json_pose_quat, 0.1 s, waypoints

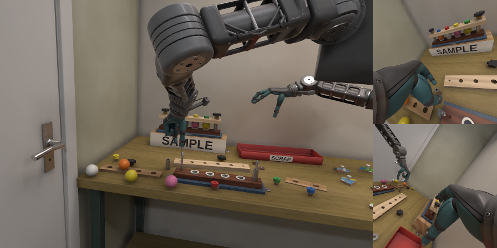R 356 -263 1097, 38 32 -87, 67 55 50, 96, tips 15 -12 123, 21 106 124, 4 106 125, -13 107 122. L 486 182 986, -5 -15 -99, -94 35 0, 19, tips 15 -23 124, 16 -70 126, 6 -44 74, -10 -41 66. Base. Camera -126 874 1263, 63 -75 -22, -76 -65 6
{"right": {"position": [0.356, -0.263, 1.097], "rotation": [0.105, 0.414, 0.873, 0.234], "gripper": 0.096, "thumb": [0.015, -0.012, 0.123], "index": [0.021, 0.106, 0.124], "middle": [0.004, 0.106, 0.125], "ring": [-0.013, 0.107, 0.122]}, "left": {"position": [0.486, 0.182, 0.986], "rotation": [0.065, 0.568, -0.819, 0.046], "gripper": 0.019, "thumb": [0.015, -0.023, 0.124], "index": [0.016, -0.070, 0.126], "middle": [0.006, -0.044, 0.074], "ring": [-0.010, -0.041, 0.066]}, "base": [0.000, 0.000, 0.000]}

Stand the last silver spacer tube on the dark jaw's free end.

{"right": {"position": [0.355, -0.263, 1.097]}, "left": {"position": [0.526, 0.182, 0.970], "rotation": [0.084, 0.612, -0.784, 0.062], "middle": [0.007, -0.044, 0.073], "ring": [-0.010, -0.040, 0.066]}}
